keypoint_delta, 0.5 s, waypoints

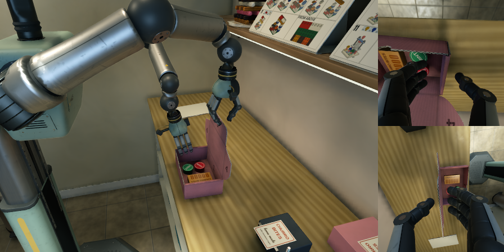R 124 405 758, -1 100 -1, -98 -1 -19, 26, tips 0 -23 145, 23 21 147, 0 21 147, -23 21 146. L -20 631 903, 25 97 5, -20 0 98, 57, tips 0 38 145, 23 -36 147, 0 -37 146, -23 -36 147. Base. Camera 730, 0 50 86, 100 0 0

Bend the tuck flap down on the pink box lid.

R501502499506499502497499500t500500500i500499500m500499500r500500500 L501499497499500501499501501t500499500i500500500m500499500r500500500 B500500500
